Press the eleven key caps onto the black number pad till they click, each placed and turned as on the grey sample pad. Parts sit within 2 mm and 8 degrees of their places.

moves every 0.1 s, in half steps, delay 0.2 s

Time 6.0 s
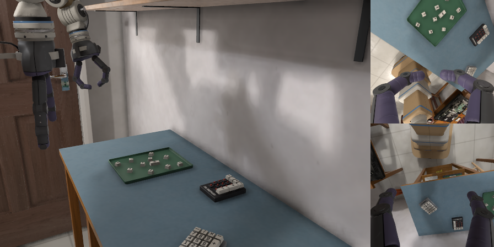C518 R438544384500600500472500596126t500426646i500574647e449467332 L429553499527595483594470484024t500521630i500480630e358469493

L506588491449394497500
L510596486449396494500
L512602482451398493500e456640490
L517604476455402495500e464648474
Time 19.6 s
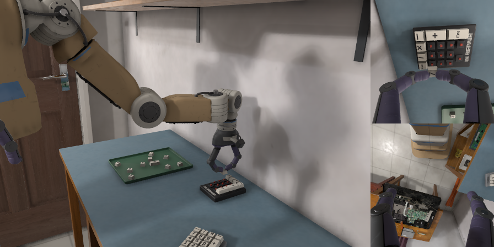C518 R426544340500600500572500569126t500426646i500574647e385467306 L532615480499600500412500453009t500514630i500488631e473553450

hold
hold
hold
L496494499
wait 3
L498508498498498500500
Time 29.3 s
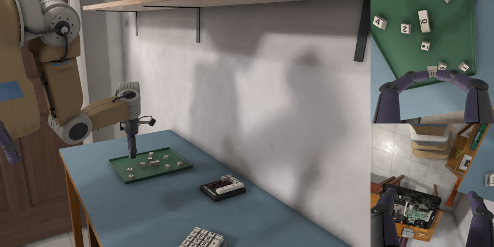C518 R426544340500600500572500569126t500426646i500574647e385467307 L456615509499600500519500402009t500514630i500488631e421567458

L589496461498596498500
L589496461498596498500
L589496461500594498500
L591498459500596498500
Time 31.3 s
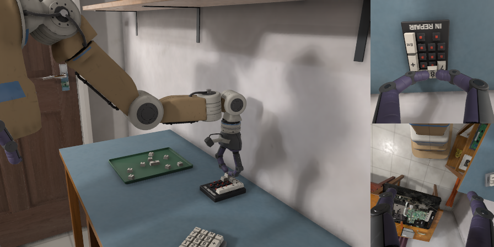C518 R426544340500600500572500569126t500426646i500574647e385467306 L534615476500600500452500588009t500514630i500488631e471554450

hold
L496496499
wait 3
L496506501
L496516503
L496518503
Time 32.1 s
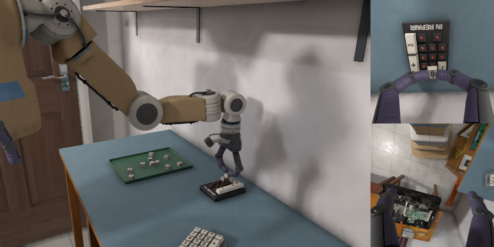C518 R426544340500600500572500569126t500426646i500574647e385467306 L534615475500600500452500588009t500514630i500488631e471555450

L498514500500500500500
L498508498
L498502500t500494496i500509495
L496498501t500498499i500503499
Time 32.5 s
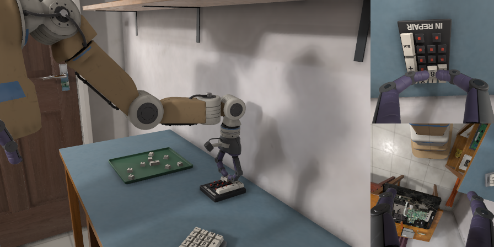C518 R426544340500600500572500569126t500426646i500574647e385467306 L534619476500600500452500588009t500514630i500488631e471554451

Lt500501500i500499500
Lt500504500i500497500
Lt500505500i500496500
Li500496500
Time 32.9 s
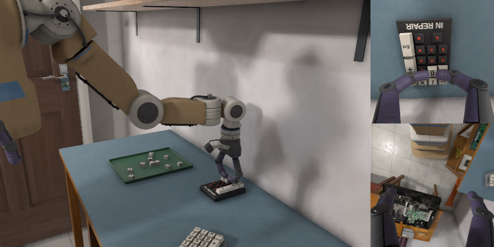C518 R426544340500600500572500569126t500426646i500574647e385467306 L534620476500600500452500588010t500514630i500487631e471554451

hold
hold
Lt500498500i500501500
L498492500t500496499i500505498
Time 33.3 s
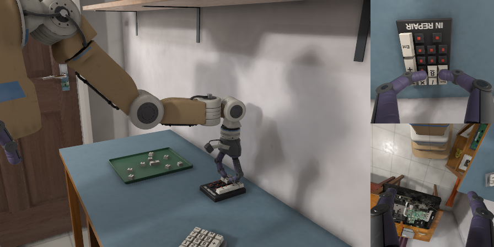C518 R426544340500600500572500569126t500426646i500574647e385467306 L534620476500600500452500588019t500518630i500483631e471554451

L498488502t500494497i500508496
L498488502t500493497i500510495
Lt500494497i500509496
Lt500499502i500501503
Lt500500503i500500504
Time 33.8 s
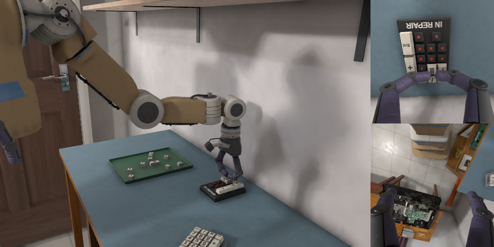C518 R426544340500600500572500569126t500426646i500574647e385467306 L534619476500600500452500588003t500511627i500492627e471554451

Lt500499503i500501504
Lt500496501i500503501
Lt500495500i500503500
Lt500500499i500501500
L496502499t500499499i500504498
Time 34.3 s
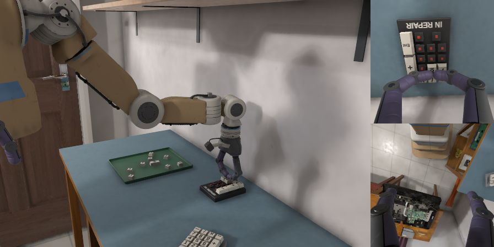C518 R426544340500600500572500569126t500426646i500574647e385467306 L534619476500600500452500588000t500509630i500494631e471554451

L496508499
L496512499t500497498i500506497
L498512500
L498512500t500495498i500508496
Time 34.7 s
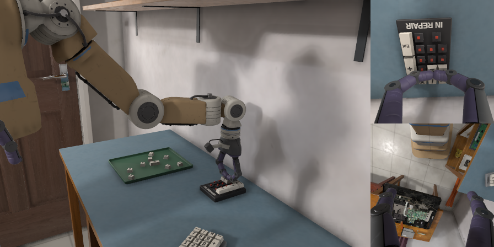C518 R426544340500600500572500569126t500426646i500574647e385467306 L534620476500600500452500588000t500508630i500495630e471554451

L496510501t500493497i500510495
hold
hold
L496492499t500494498
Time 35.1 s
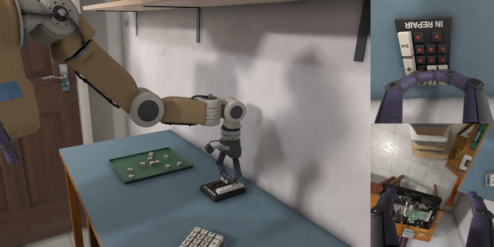C518 R426544340500600500572500569126t500426646i500574647e385467307 L535621476500600500452500588000t500507628i500496629e472553451

L494476499t500497499i500505498
L484468502500496500500t500505501i500495500
L467468509500490500500t500510502i500488501
L436476517500480500500t500510502i500488501
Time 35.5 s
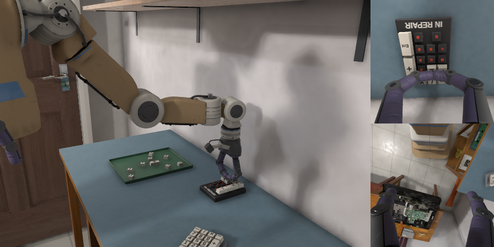C518 R426544340500600500572500569126t500426646i500574647e385467307 L534620476500600500452500588000t500507629i500496630e471554451

L409482529500470500500t500506500
L386490536500460500500
L371496543500456502500
L361498544500452502500
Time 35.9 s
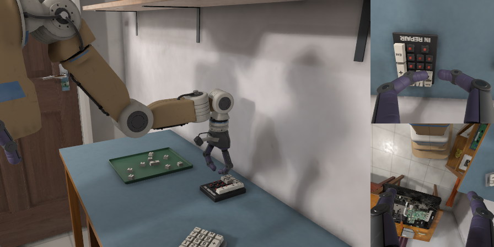C518 R426544340500600500572500569126t500426646i500574647e385467306 L523615480501600500441500581016t500517631i500484630e462561449

L363498544500452502500e419528495
L361498546500452502500
L365498545500454502500
L365498543498454502500
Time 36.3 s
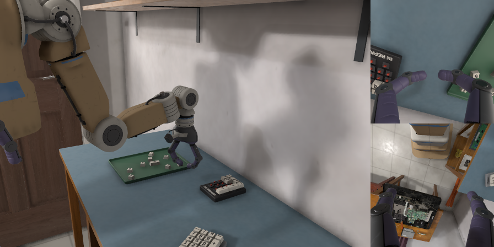C518 R426544340500600500572500569126t500426646i500574647e385467307 L497614488501600500418501557018t500518630i500483631e445569445

L367500543500454502500
L378504540500458502500
L392510536500462502500
L423514527500472502500
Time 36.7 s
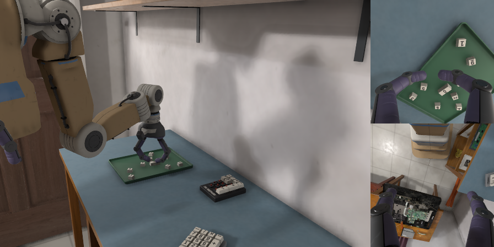C518 R426544340500600500572500569126t500426646i500574647e385467307 L470614497501600500404501528018t500518630i500483631e432571443

L450516517501482504500
L475510508
hold
hold
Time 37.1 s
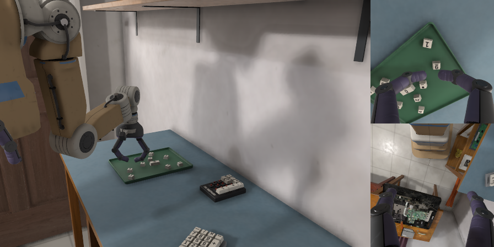C518 R426544340500600500572500569126t500426646i500574647e385467307 L453617502500600500400500508018t500518630i500483631e427572442

hold
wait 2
L500498500
hold
hold
